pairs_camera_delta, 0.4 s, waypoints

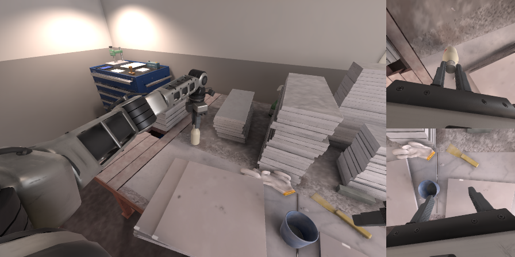R 390 199 297, 9 57 81, 96 16 -22, 78. L 12 -21 679, -2 80 59, 43 54 -72, 21. Base. Head 30 35. Camera 1334, 0 -82 -58

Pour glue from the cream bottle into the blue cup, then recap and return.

R: position x=+0 y=-1 z=+1 rotation rx=+0.0 ry=+0.2 rz=-0.2 | L: position x=-1 y=+31 z=+28 rotation rx=-0.9 ry=-5.4 rz=-5.3 grip=-21 | base forward=+0 left=+0 turn_left=+0.0
